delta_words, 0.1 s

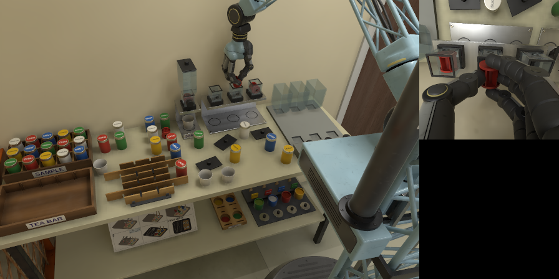R 127 729 1233, 0 100 1, -95 1 -30, 16, tips 0 -17 175, 30 3 176, 0 22 179, -30 5 176. Base. Camera 962, 1 66 75, 100 -1 0

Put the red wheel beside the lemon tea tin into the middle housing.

R down 6 close 15t500504499i500500500m500491497r500500500 B500500500
